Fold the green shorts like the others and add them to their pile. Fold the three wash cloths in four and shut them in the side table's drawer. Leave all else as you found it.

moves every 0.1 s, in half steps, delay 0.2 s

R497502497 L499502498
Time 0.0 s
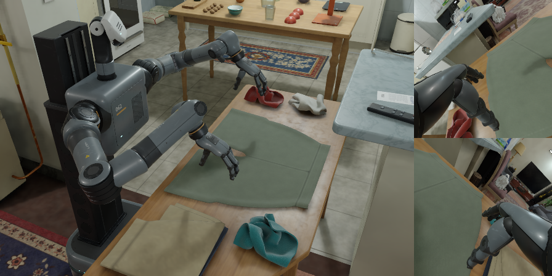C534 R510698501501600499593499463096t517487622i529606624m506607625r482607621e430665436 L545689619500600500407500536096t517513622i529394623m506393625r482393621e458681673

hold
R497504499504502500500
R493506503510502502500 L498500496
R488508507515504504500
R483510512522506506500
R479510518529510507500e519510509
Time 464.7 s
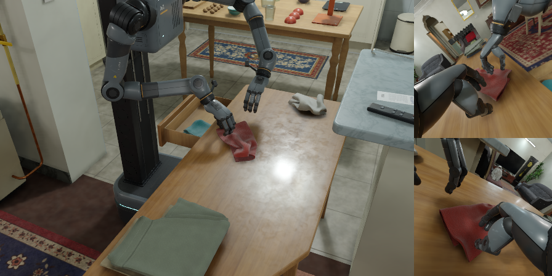C534 R519721591515599505571493430036t516520623i526573625m506572624r485571621e405677604 L547708616485598487533518593044t516483624i526423625m506423624r485423621e544623717

R501508502
Rr500501500
hold
hold
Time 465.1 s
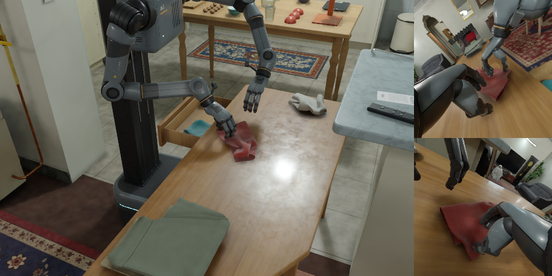C534 R519723591515599505571493430045t517516624i526577625m506577624r485577621e405677604 L547708616485598487533518593044t516483624i526423625m506423624r485423621e544623717

R501504502
R501506502
R501506502
R501508502
R501508502
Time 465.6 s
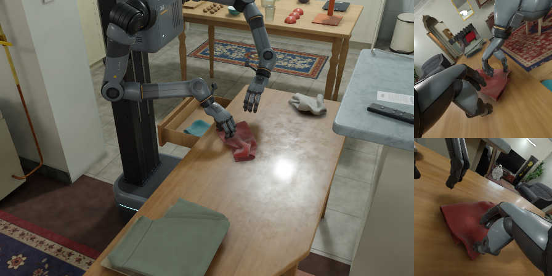C534 R519724591515599505571493430044t517516624i526577625m506577624r485577621e405677604 L547708616485598487533518593044t516483624i526423625m506423624r485423621e544623717

R503508501
R503510501
R501508502m500500501
hold
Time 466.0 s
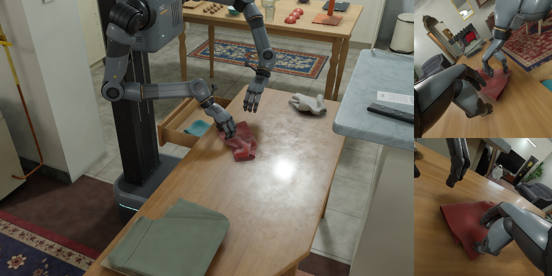C534 R519724591515599505571493430045t517516624i526577625m506577624r485577621e405677604 L547708616485598487533518593044t516483624i526423625m506423624r485423621e544623717

Rt500501499
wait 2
R503508501501500502500t500504500i500497500m500499500r500496500
R504508500502500504500t501514498i499492498m500496499r501494500
R504508498t502526495i499486497m500493498
R504508498t503532491i499482496m500490498r500496500
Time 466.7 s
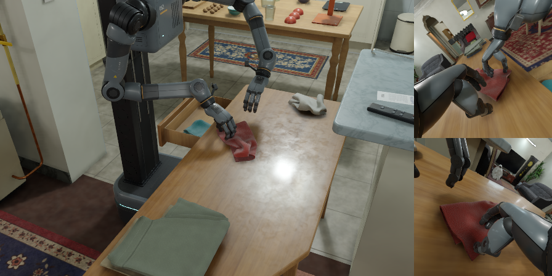C534 R520725591514599505571493430039t517519623i526574625m506575624r485574621e406678604 L547708616485598487533518593044t516483624i526423625m506423624r485423621e544623717

R504506498t502525491i499485496m500490498r500496500
R502506499t501514495i499489497m500491499r501494500
R502508499t500504500i500494499m500493500r501493500
R504508498t500496503i500498501m500496501r501494500
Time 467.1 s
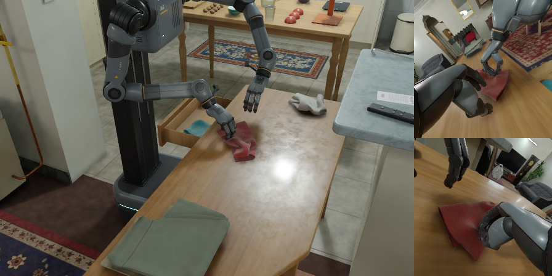C534 R521725590514599505571494430000t519549615i525558621m506566622r485569621e406678604 L547708616485598487533518593044t516483624i526423625m506423624r485423621e544623717

Ri500497501m500497501r501494500
R503508501t499494503i500498500r500495500
R504510500t499495503i500499500r500495500
R504510498t499494504i500501501
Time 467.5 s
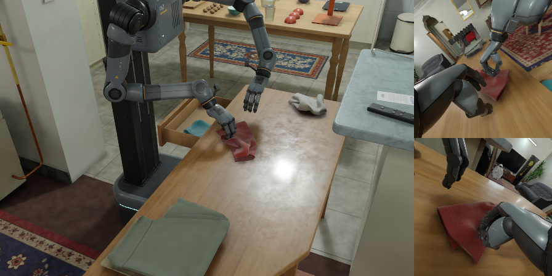C534 R521725589514599505571493430000t519546617i524557622m506561622r486562621e407678604 L547708616485598487533518593044t516483624i526423625m506423624r485423621e544623717

R502508499500500500500t500501501i500497500m500499501
R502508499t500507498i500494499m500497501r500498500
R504508498500500500500t501516493i499489496m500495500r500498500
R504508498t502519491i499487495m500494499r500498500
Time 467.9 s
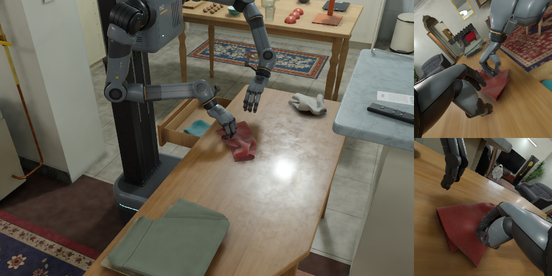C534 R522725589514599505571493430000t519544620i524556623m506558622r486558621e408678603 L547708616485598487533518593044t516483624i526423625m506423624r485423621e544623717

R504508498499500498500t503519491m500494499r500498500
R504508498t503518491i499486495r500498500
Rt504518491i499486494m500495499
R502508499500500500500t504519490i499485493m500495498r500498501
